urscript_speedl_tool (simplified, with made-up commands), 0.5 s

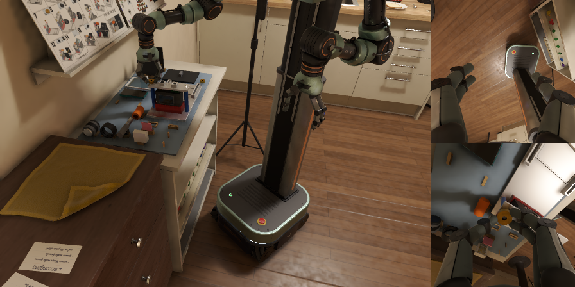R -263 624 1188, 0 100 0, 92 0 40, 19, tips 0 -18 145, 12 19 146, -12 17 146. L 281 535 802, 0 100 0, -66 0 75, 100, tips 0 60 146, 12 -58 147, -12 -58 147. Base. Camera 789, 2 63 77, 100 -2 0

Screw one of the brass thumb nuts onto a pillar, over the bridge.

right: speedl(in_tool([0.003, 0.002, 0.000, 0.00, -0.01, 2.02]), a=5)
right: rq_move(248)
right: set_thumb([0.000, 0.010, -0.003])
right: set_index([0.000, -0.007, -0.003])
right: set_middle([0.000, -0.008, -0.002])
left: speedl(in_tool([0.000, 0.001, 0.000, 0.00, 0.00, 0.00]), a=5)
left: rq_move(52)
left: set_thumb([0.000, 0.000, 0.000])
left: set_index([0.000, 0.000, 0.000])
left: set_middle([0.000, 0.000, 0.000])
set_base([0.000, 0.000, 0.000])
